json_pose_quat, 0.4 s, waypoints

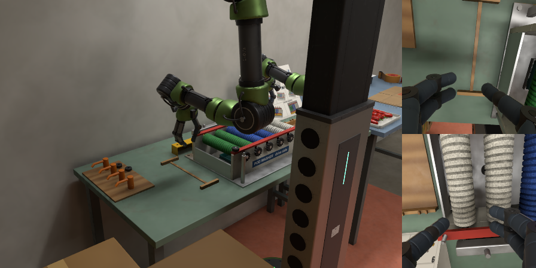R 404 -300 165, 0 0 -100, 0 100 0, 53, tips 0 -35 145, 12 35 147, -12 35 147. L 364 196 153, -1 -1 -100, -1 -100 1, 33, tips 0 25 145, 12 -25 146, -12 -25 147. Base. Camera -656 990 719, 71 -59 -39, -65 -76 0
{"right": {"position": [0.404, -0.300, 0.165], "rotation": [0.001, -0.002, 1.000, -0.001], "gripper": 0.053, "thumb": [0.000, -0.035, 0.145], "index": [0.012, 0.035, 0.147], "middle": [-0.012, 0.035, 0.147]}, "left": {"position": [0.364, 0.196, 0.153], "rotation": [0.007, 1.000, -0.003, -0.003], "gripper": 0.033, "thumb": [0.000, 0.025, 0.145], "index": [0.012, -0.025, 0.146], "middle": [-0.012, -0.025, 0.147]}, "base": [0.000, 0.000, 0.000]}

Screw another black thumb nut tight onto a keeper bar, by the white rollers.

{"left": {"position": [0.486, 0.300, 0.098], "rotation": [0.000, 0.980, 0.197, -0.001], "gripper": 0.034, "thumb": [0.000, 0.026, 0.145], "middle": [-0.012, -0.024, 0.147]}}
